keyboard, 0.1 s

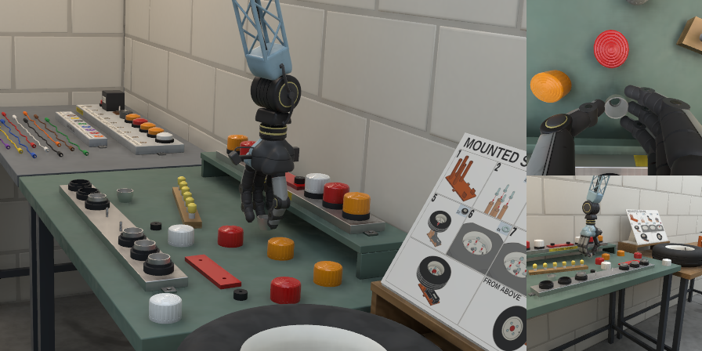R 36 543 1844, -1 100 2, -43 -3 90, 35, tips 0 -27 175, 30 25 177, 0 32 178, -30 22 177. Camera 1448, 1 24 97, 100 -5 0

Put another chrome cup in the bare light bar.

> a10 r15 w5 e4 x15 index 0 0 1
